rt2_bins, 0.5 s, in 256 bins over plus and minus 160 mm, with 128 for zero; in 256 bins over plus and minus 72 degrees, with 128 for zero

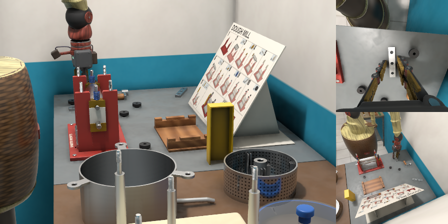R 368 291 21, 0 1 -100, -2 100 1, 35. Camera 126 -1412 523, 28 91 -30, 95 -30 -1

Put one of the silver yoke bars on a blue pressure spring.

0 128 128 128 128 128 128 236
